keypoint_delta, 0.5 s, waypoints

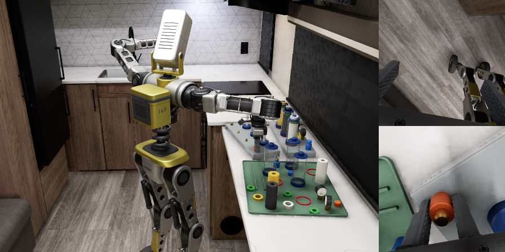R 326 808 1666, 1 100 0, 10 0 100, 28. L -139 566 2190, 0 100 0, 68 0 -74, 110. Base. Camera 862, -1 38 93, 100 1 0

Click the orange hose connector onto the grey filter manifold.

R501504500499500510497500492 L503500501500501500500500500 B500500500
